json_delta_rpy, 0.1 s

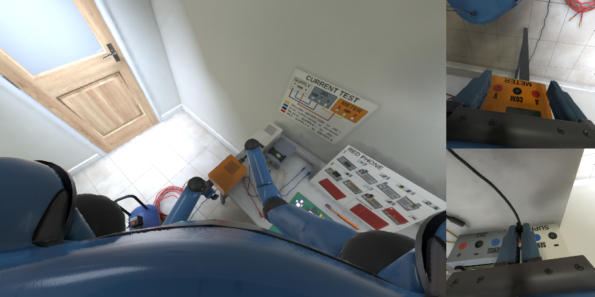R 583 -135 68, 30 -21 -93, 57 82 0, 10. L 330 109 64, 20 -16 -97, 62 78 0, 94. Base. Camera 99 8 906, 52 6 -85, 12 -99 0

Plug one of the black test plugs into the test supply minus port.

{"right": {"position": {"x": 16.5, "y": 13.2, "z": -1.6}, "rotation": {"roll": -0.1, "pitch": 0.1, "yaw": -1.4}, "grip": 0.00}}
